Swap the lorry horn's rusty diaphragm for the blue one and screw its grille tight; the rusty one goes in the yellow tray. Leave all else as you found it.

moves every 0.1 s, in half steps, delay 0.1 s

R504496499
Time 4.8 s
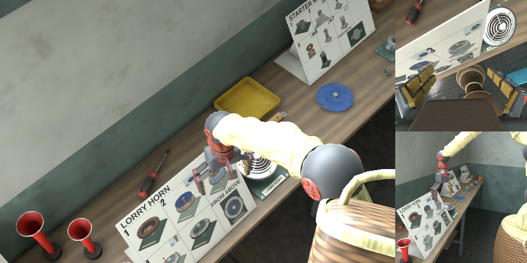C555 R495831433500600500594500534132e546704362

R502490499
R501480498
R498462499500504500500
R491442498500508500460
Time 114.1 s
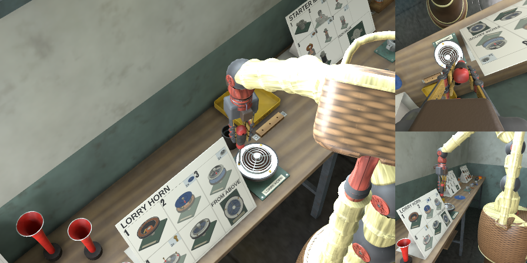C555 R508827471498600498407498463030e563699403

R503496497498602499500
R501496498498604499500
R502496499498606499500
R502496499498606499500
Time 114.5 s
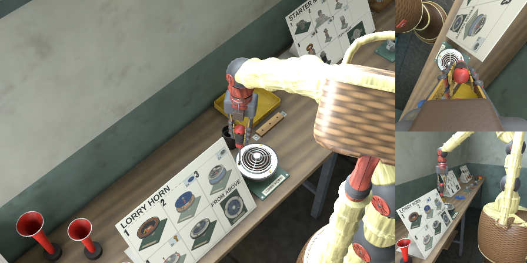C555 R508826471498600498409499541030e563699403

R504496499498606499500
R504496499498606499500
R504496499498606499500
R503496497498604499500
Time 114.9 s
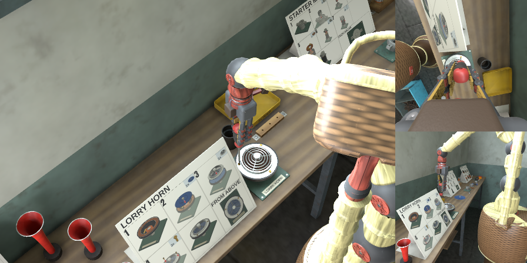C555 R508826471498600498465501594030e563699403

R501496498498604499500
R502496499498606499500
R502496499498606499500
R504496499498606499500
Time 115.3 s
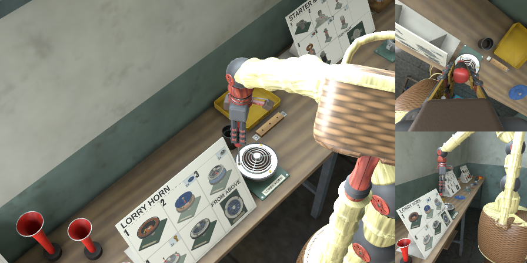C555 R508826471498600498542503591030e563699403

R504496499498606499500
R504496499498598499500
R501496498500562500500
hold
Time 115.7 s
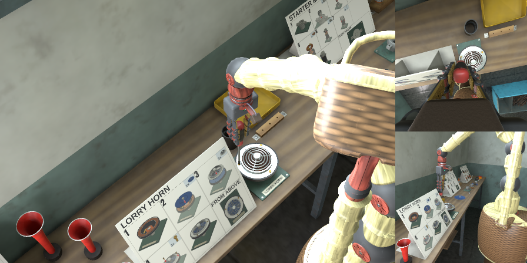C555 R508826471498600498592502540030e563699403

hold
R504496499500500500500
hold
R504498499
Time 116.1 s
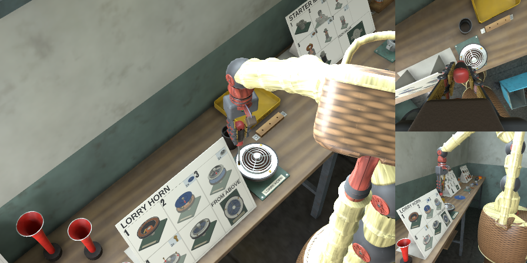C555 R508826471498600498593502536030e563699403

R504502499
R503506497
R503504497
hold
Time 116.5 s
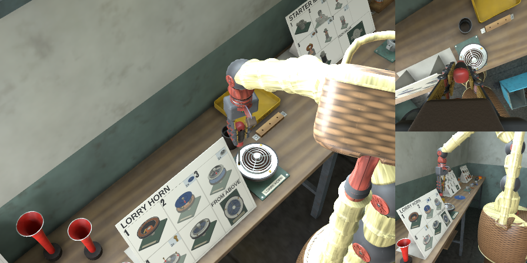C555 R508827471498600499593502536030e563699403

hold
R504498499500460500500
R504500499501418502500
R504500499502402501500
R503500497502400501500
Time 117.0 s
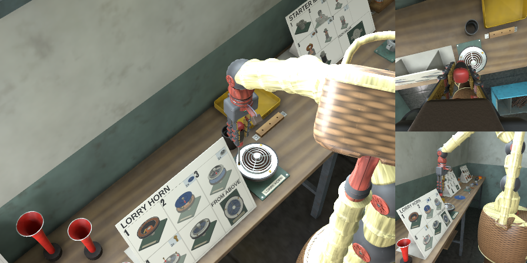C555 R508827471498600498573503569030e563699403

R502500499502400501500
R502500499502406499500
R502500499502440499500
hold
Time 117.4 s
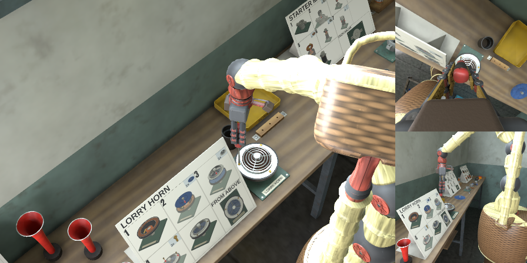C555 R508827471498600498512502599030e563699403

hold
hold
R504486499500506500500
R506472498500516500500
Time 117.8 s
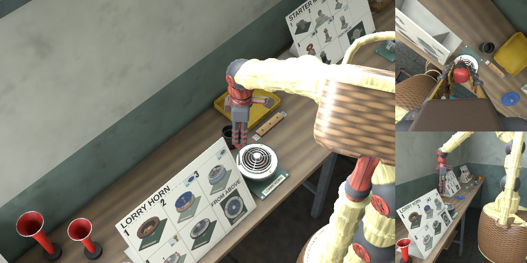C555 R508827471498600498509502600030e563699403

R519462493500526500500
R536464486499532498500
R556474479501534498500
R570488475503536497500
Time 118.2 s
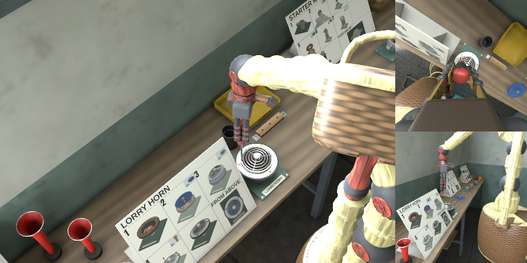C555 R513821470498600499528502596030e569696397

R578500473501536498500
R579502477499536498500
R564506483499536498500
R546510488499536498500
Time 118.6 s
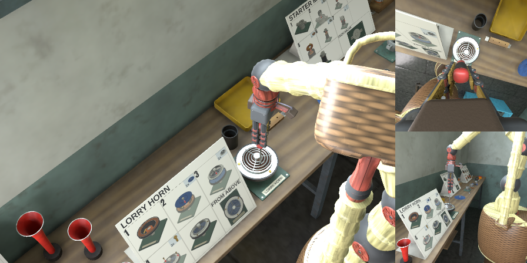C555 R529821464499600500553500585030e576694389

R523512494499536498500
R507512496499532498500
R501506498500520500500
hold
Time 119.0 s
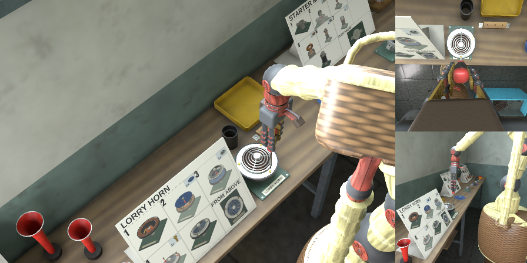C555 R533824463500600500571500571030e576694390

hold
hold
hold
R502496499
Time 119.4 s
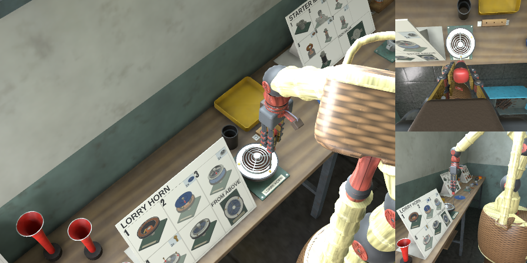C555 R533824463500600500573500568030e576694389

hold
hold
hold
R504506499
R504514499
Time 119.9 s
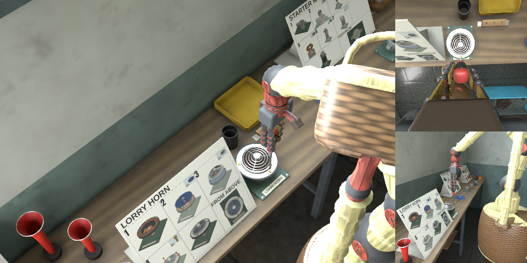C555 R533824463500600500573500569030e576694390

R504510499
R502502499
hold
hold
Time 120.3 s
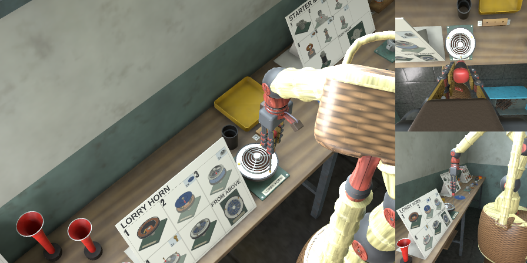C555 R533827463500600500573500569030e576694391

R503500497
R503506497
hold
R502500499
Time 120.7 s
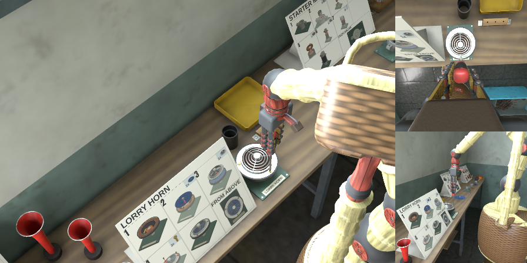C555 R533828463500600500573500569030e575695391

hold
hold
R504498499500458500500
R504498499502416499500
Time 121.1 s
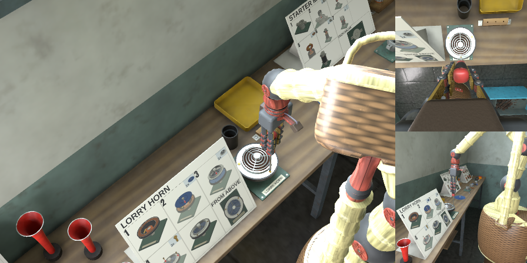C555 R533828463500600500564500577030e575695391

R503498497502398499500
R504498499501398498500
R502498499501398498500
R504498499499398498500
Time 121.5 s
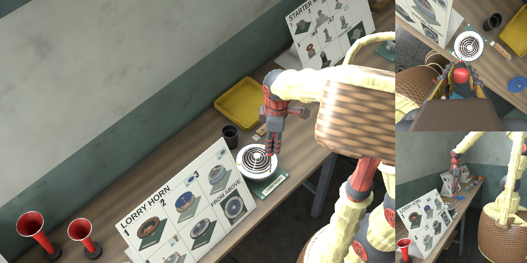C555 R533828463500600500494500600030e575695391

R504498499501396498500
R504498499502396499500
R504498499502398499500
R504498499501398498500
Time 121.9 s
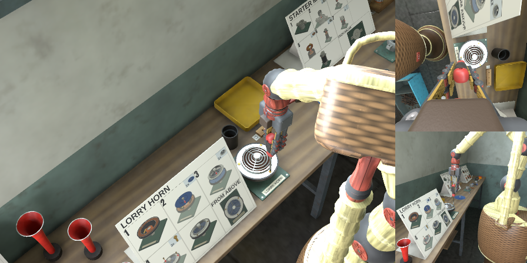C555 R533828463499600500426500568030e575695391

R502498499501398498500
R504500499502398499500
R504500499502398499500
R504498499502404499500
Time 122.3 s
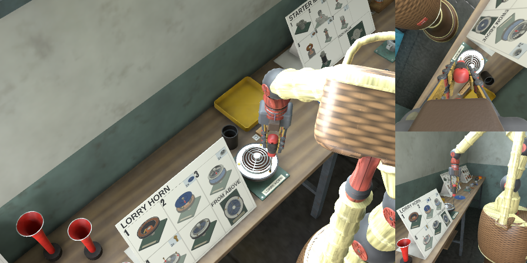C555 R533828463500600499400500498030e575695392

R502492499502444499500
R502488499502496499500
R504486499502548499500
R503492497502586501500
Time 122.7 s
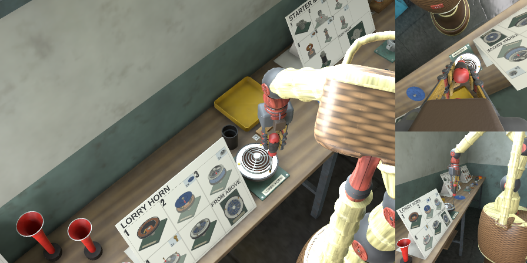C555 R533827463500600500401500489030e576694391

R503496497501604502500
R502498499500606500500
R502498499500604500500
R502498499500604500500
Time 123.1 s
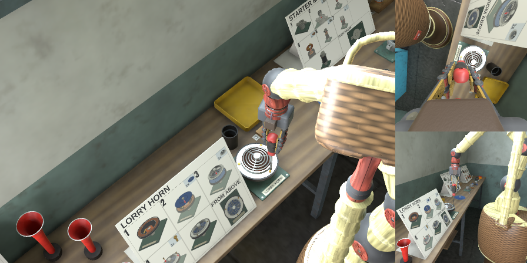C555 R533827463500600501421500562030e576694390

R504496499498606501500
R504496499499606502500
R502496499501606502500
R501496498500606500500
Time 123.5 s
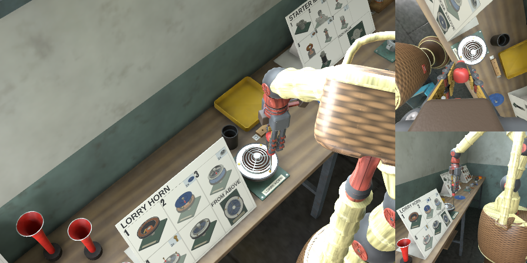C555 R533827463500600500488500599030e576694391

R501496498500606500500
R502496499500604500500
R504496499500604500500
R504496499501606502500
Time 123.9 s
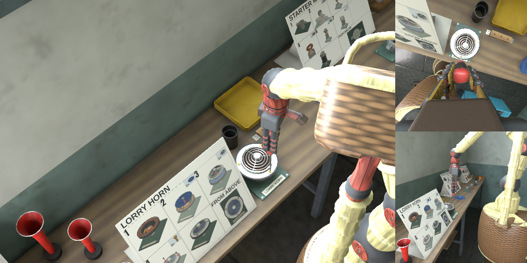C555 R533826463501600500562500579030e576694391

R504498499501606502500
R504498499501598502500
R502496499500562500500
R501496498500524500500
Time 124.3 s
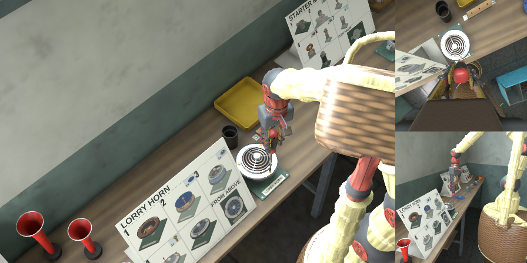C555 R533827463500600500597500524030e576694391

hold
hold
R504500499
R504506499
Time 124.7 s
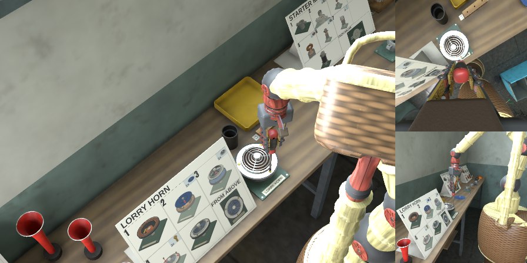C555 R533827463500600500597500522030e576694391

hold
hold
hold
R501498498500456500500
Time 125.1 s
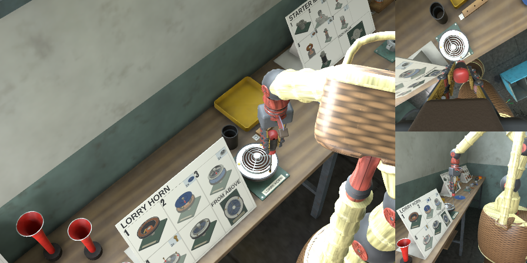C555 R533828463500600500597500522030e575695391

R501498498500410500500
R504498499500394500500
R504498499500394500500
R504498499500392500500
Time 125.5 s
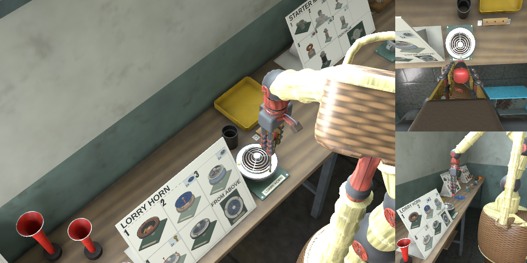C555 R533828463500600500559500581030e575695391

R502498499499392498500
R502498499499392498500
R503498497500392500500
R503498497502392499500
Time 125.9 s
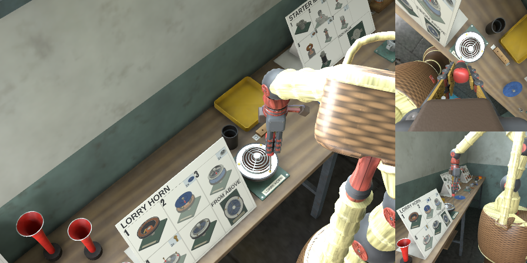C555 R532828463500600500482500598030e575695391

R503498497502392499500
R504498499501392498500
R504498501499394498500
R504498501501394498500
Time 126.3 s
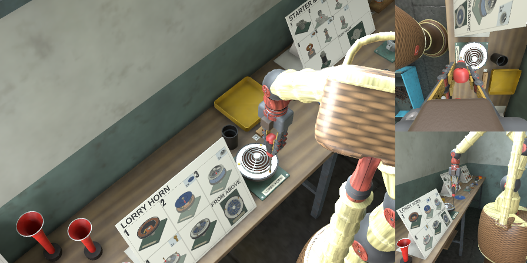C555 R533828463500600500417500555030e575695391

R504498499502392499500
R504498499502392499500
R504498499502400499500
R502492499502442499500
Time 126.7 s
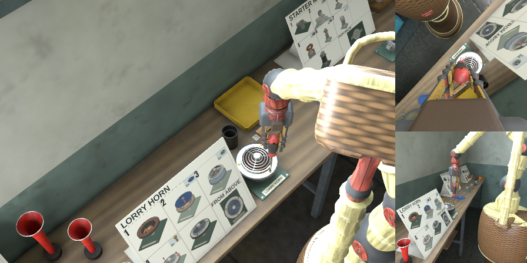C555 R533828463500600499402499481030e575695391

R502488499502494499500
R502486499502548499500
R504492499502586499500
R504496499500602500500
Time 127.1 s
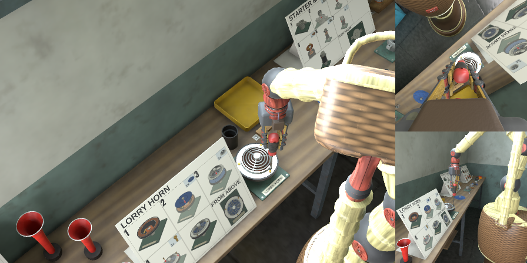C555 R533826463500600500400500507030e576694390

R502498499501606502500
R502498499501606502500
R503496497500606500500
R503496497498606501500
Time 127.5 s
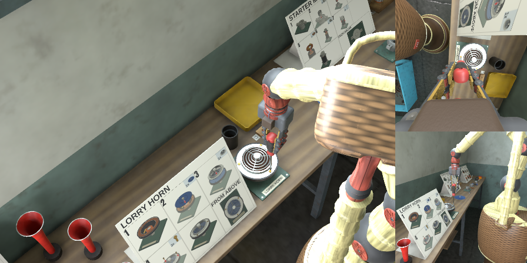C555 R533826463500600500435500576030e576694390

R502496499500604500500
R502496499500604500500
R502496499501606502500
R504496499501606502500
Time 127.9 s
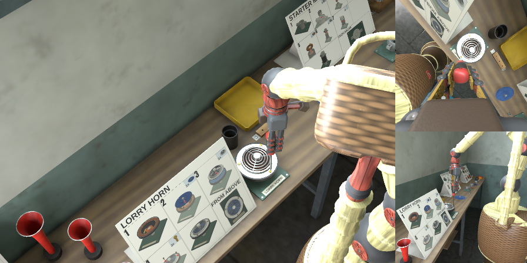C555 R532826463500600500507500600030e576694391

R504496499500606500500
R501498498500606500500
R502498499501606502500
R504496499501606502500
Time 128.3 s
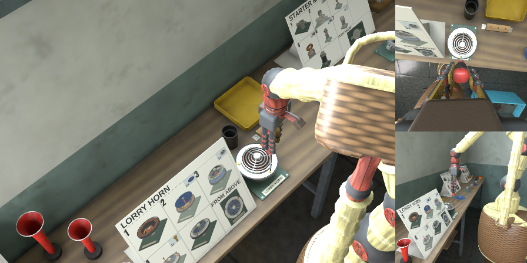C555 R532827463500600500576500565030e576694391

R504496499499598502500
R503496497500562500500
R502496499500522500500
R502496499
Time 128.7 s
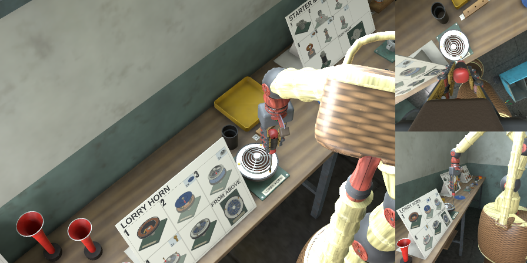C555 R533826463500600500597500523030e576694391

hold
R503498497
R503502497
R501506498
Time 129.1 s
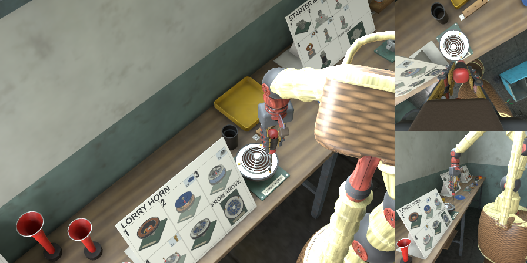C555 R533827463500600500597500523030e576694391

R502504499500502500500
hold
R504498499
hold
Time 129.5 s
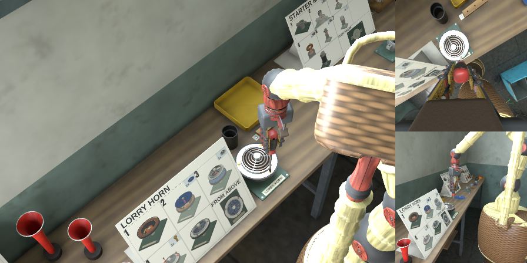C555 R533828463500600500597500522030e575695391

R503498497500492500500
R503498497500454500500
R503498497500416500500
R504498499500398500500
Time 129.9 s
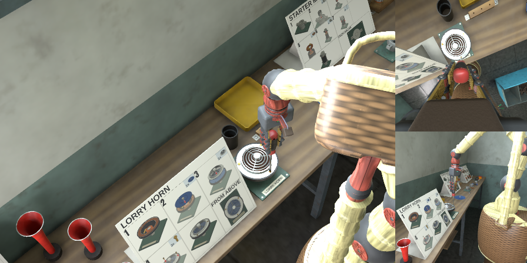C555 R533828463500600500590500544030e575695391

R504498499499392498500
R502498499499392498500
R504498499501392498500
R504498499502392499500
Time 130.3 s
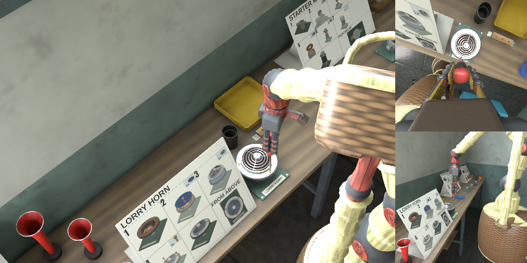C555 R533828463500600500522500598030e575695391

R504498499502392499500
R504498499501394498500
R502500499501394498500
R504500499501392498500
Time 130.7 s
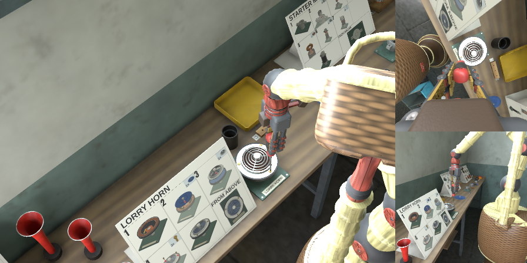C555 R533828463500600500445500584030e575695391

R504500499502392499500
R504500499502392499500
R504500499502392499500
R502500499502392499500
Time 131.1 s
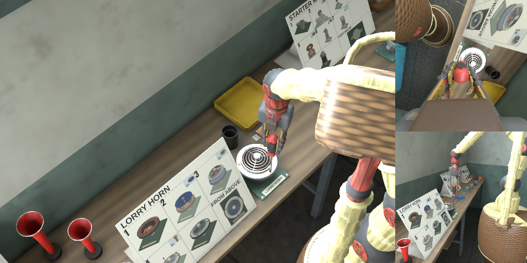C555 R533828463500600499402500518030e575695391

R502498499502402499500
R502494499502444499500
R504488499502494499500
R504486499502548501500
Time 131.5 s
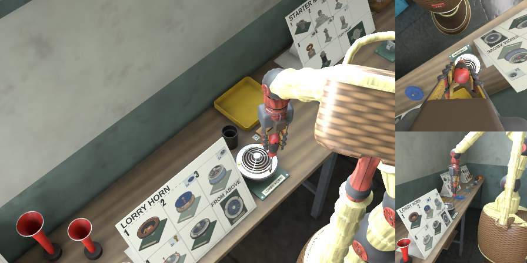C555 R533827463500600499403500477030e575694391

R502490499502586501500
R503496497500602500500
R502498499498604501500
R502498499500604500500
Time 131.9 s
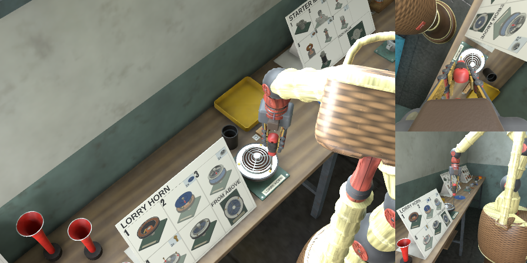C555 R533826463500600500411500545030e576694391

R502496499500606500500
R503496497501606502500
R504496499501606502500
R504498499500606500500
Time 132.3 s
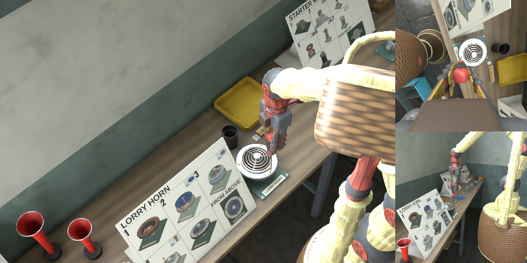C555 R533826463500600500469500595030e576694390

R502498499500606500500
R502496499500604500500
R501496498501604502500
R501496498501606502500
